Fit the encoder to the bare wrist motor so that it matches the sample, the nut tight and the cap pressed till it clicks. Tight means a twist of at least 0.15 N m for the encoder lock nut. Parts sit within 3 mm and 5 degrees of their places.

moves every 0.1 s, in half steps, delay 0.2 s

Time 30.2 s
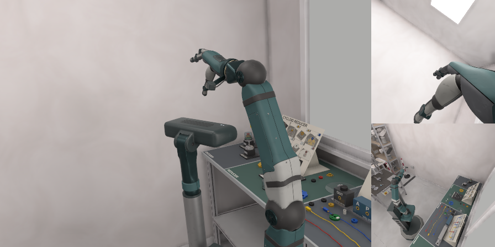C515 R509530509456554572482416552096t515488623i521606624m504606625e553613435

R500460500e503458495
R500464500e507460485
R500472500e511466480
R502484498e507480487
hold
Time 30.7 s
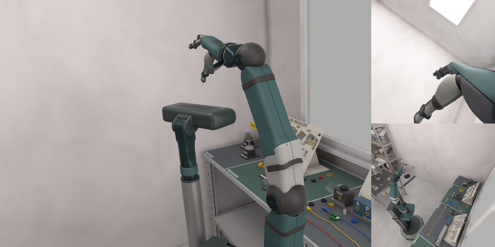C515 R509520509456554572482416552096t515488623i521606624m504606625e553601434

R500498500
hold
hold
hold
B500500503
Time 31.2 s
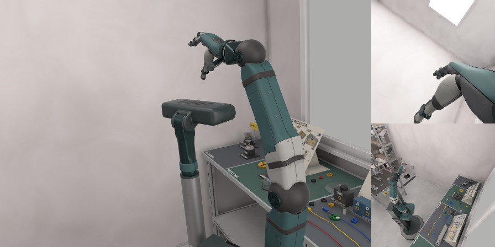C515 R509519509456554572482416552096t515488623i521606624m504606625e554599433

B500500511
B500500522
B500500533
B500500542
B500500550
B500500558
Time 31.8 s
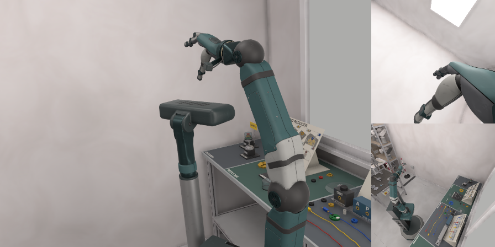C515 R505519508452554569479416551096t515488623i521606624m504606625e554599434

R498500500 B500500566
B500500572
B500500576
R500498498500500500500 B500500579
B500500581
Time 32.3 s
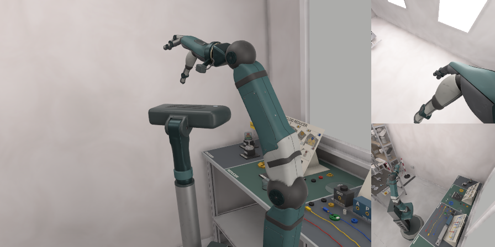C515 R491519500439554558469416545096t515488623i521606624m504606625e555599438

B500500582
B500500582
R500500500 B500500580
B500500576
B500500571
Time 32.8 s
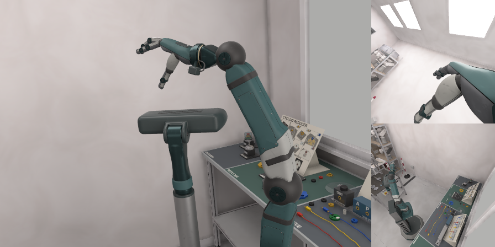C515 R473519482424554536456416533096t515488623i521606624m504606625e553599443

B500500565
B500500558
B500500550
B500500541
B500500531
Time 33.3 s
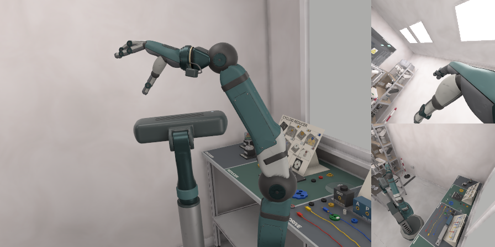C515 R464519465417554515449416521096t515488623i521606624m504606625e551599448

B500500522
R502500502 B500500511
B503500506
B509500511
B518500523
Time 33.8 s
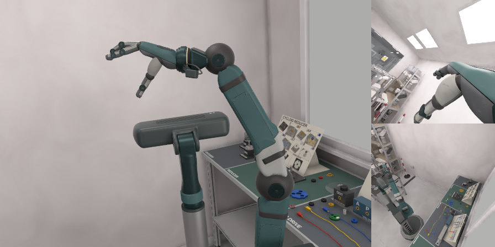C515 R461519457416554506447416515096t515488623i521606624m504606625e550599449

B527501536
B536502547
R498500502 B544502556
B550503563
B555503571
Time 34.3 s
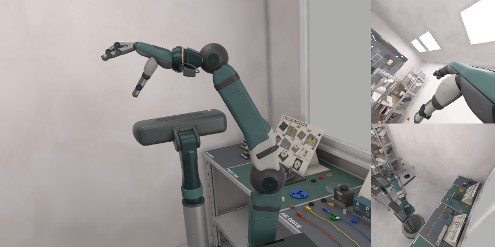C515 R457519460416554498446416510096t515488623i521606624m504606625e546599461

B559504575
B561504578
B561505579
B561505578
B559504575
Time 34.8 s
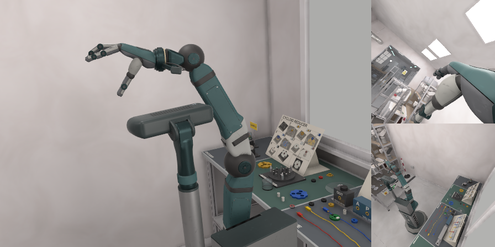C515 R445519468419554476445416496096t515488623i521606624m504606625e530599491

B555504569
B550503564
B544503556
B537502547
B528502535
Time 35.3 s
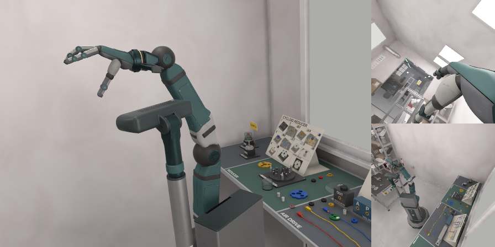C515 R431519470429554455448416481096t515488623i521606624m504606625e507599516

B519501523
B510501512
R502500500 B504501502
B504501494
B508501487
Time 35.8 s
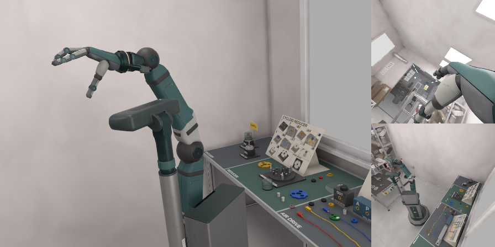C515 R424519471435554447451416475096t515488623i521606624m504606625e494599525

B513501479
B517500470
R500500502500500500500 B521500462
B526500456
B530499449
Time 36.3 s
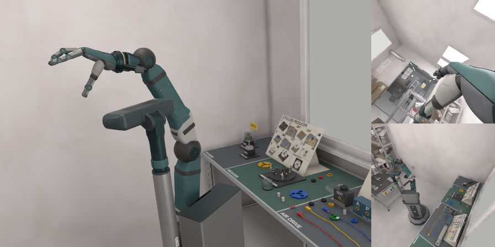C515 R418519478432554451450416478096t515488623i521606624m504606625e491599529

B533499440
B537498435
B540497430
B543497426
B546496423
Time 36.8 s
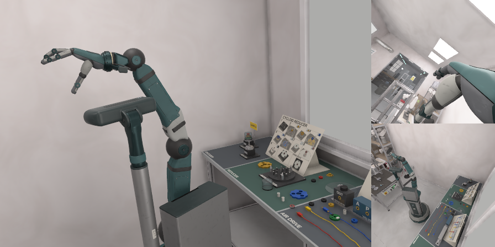C515 R404519498425554462447416486096t515488623i521606624m504606625e483599539

B548496419
B550496417
R502498502 B551495415
B553495413
B554495413
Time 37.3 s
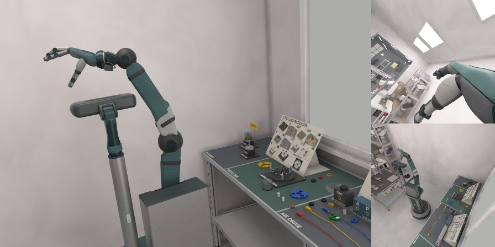C515 R386519544417554486445416502096t515488623i521606624m504606625e474599557

R502500502500500500500 B554495414
B554494413
B554495415
B553495418
B552495419
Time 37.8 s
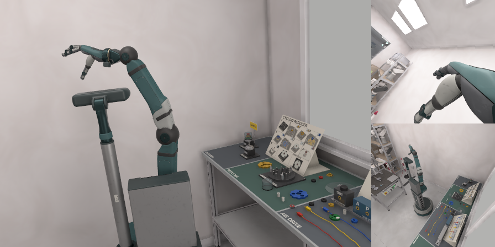C515 R383519596417554514449416520096t515488623i521606624m504606625e471599580

B551495420
B549495425
B546496428
B544496433
B542496435
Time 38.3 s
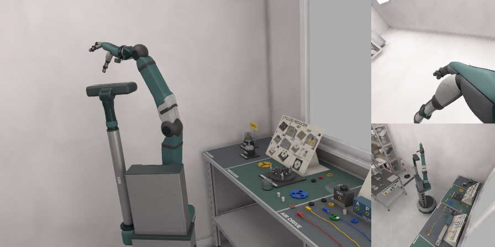C515 R397519645425554538457416535096t515488623i521606624m504606625e475599603

B539497440
B535497447
R499500496 B531497451
B528498457
B524498466
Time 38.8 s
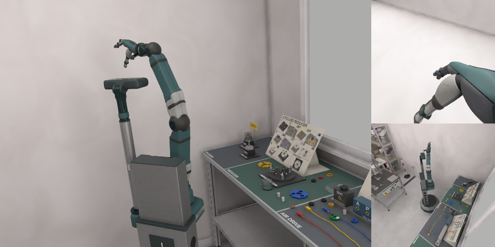C515 R415519676435554554466416543096t515488623i521606624m504606625e483599619

B520498472
B516498478
R498500498 B511499485
B507499491
hold
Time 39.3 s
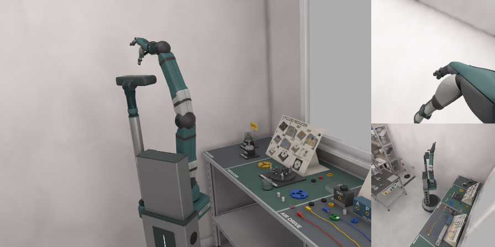C515 R431519694444554563473416548096t515488623i521606624m504606625e489599627

hold
hold
hold
hold
Rm500499500 B500500501
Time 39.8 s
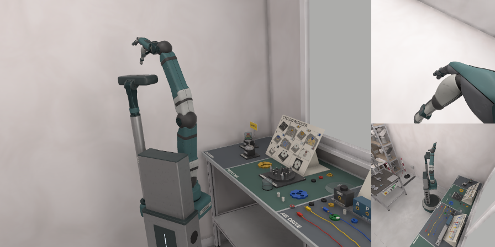C515 R433519697445554564473416548096t515488623i521606624m504606625e490599629

Ri498500500m500485500
Ri496500500m500453485
Ri495500500m501445465
Rm502458453
Ri498500500m502482464
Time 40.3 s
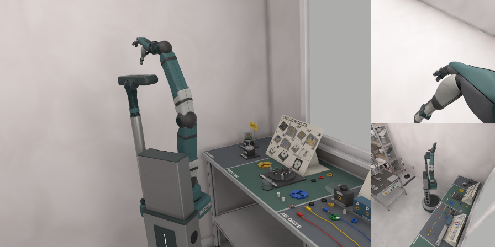C515 R433519697445554564473416548096t515488623i520606624m504597625e490599629

hold
hold
hold
R513502515500508500500t500511501i499489501m500500499
R530504533498518500500
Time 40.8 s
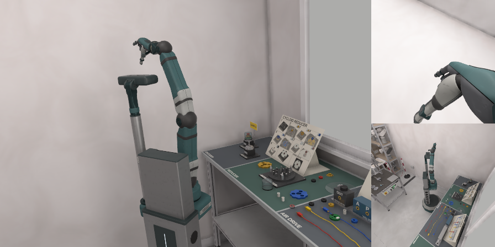C515 R433519697445554564473416548072t515488623i516605624m506544575e490599629

R552506552498530498500t500513501i500487500
R573506567498540498500t500510496i500487490
R593508572498546498500t500512490i500488487
R606510569498548498500t500509489i500496492
R616510559498550498500t500502495i500499495
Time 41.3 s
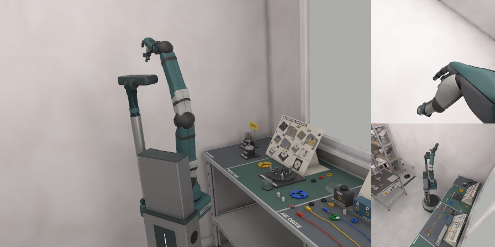C515 R444520707459555572483417553048t515503624i515588623m506544574e487599628

R622508550498550498500t500501496i500500499
R627508538497550497500t498501498i500499498
R631510529497548497500t499502496
R633510519497548497500t500501498
R633512511497546497500
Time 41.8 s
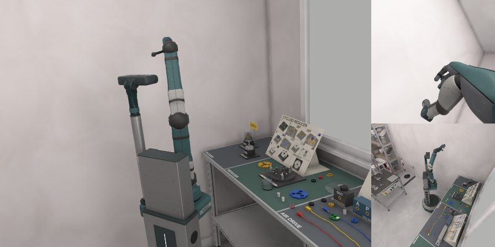C515 R474522722493558581505419558036t515511613i515581613m506544574e481598629

R633518509495544497500
R635524510495542497500
R635530510492540498500
R634534507490538498500
R631536500490536498500
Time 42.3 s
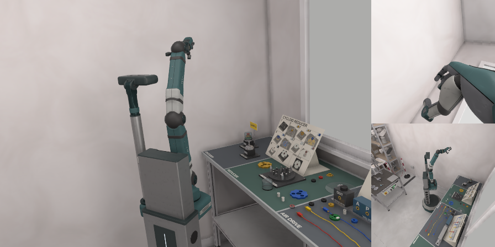C515 R508527726525561576526421555035t515513611i515581612m506544574e477598632

R633538493490534500500
R631538484490532500500
R630538478490532500500
R627542471489530502500
R624546466489528502500
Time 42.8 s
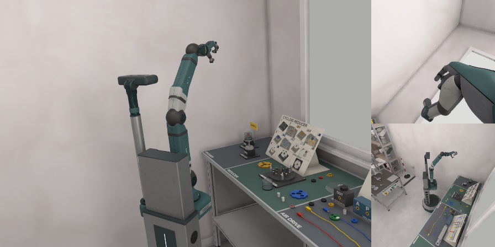C515 R541537725545567559543425551035t515513611i515581612m506544574e478597639

R621552463489528502500
R620556459489526504500
R616558456489524504500
R615562454489524506500
R610562447489522506500
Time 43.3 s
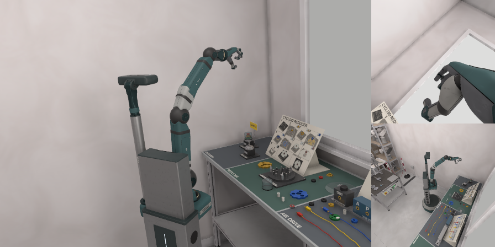C515 R573549717556573540556431546035t515513611i515581612m506544574e483597644

R609562442489522506500
R604562437489520506500
R601562432490520506500
R596566429490520506500
R592570426490518506500
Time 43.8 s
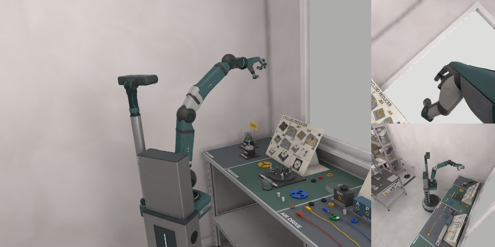C515 R598564705557578524567438541035t515513611i515581612m506544574e491598647

R585574423490518508500
R579576421490518508500
R573580420490516508500
R569582419492516510500
R565584418492514510500
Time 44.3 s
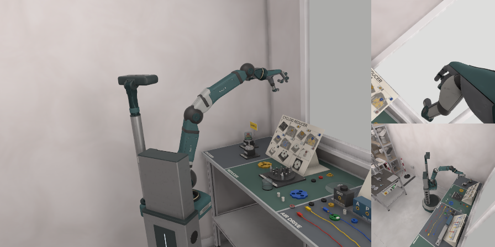C515 R623584684554584507578447533035t515513611i515581612m506544574e500600647

R562584415492514510500
R558584413492514510500
R557584410492514510500
R551584409494514509500
R545584408494512509500
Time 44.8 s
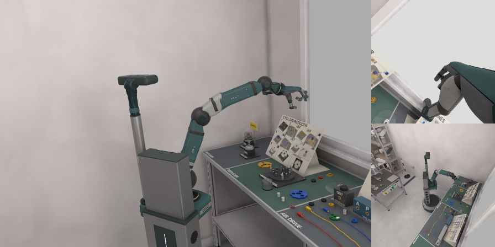C515 R640607663545589494587457526035t515513611i515581612m506544574e509602645

R539586408493512511500
R533590409493512513500
R525594407493512513500
R518594410495510511500
R511594412495510511500
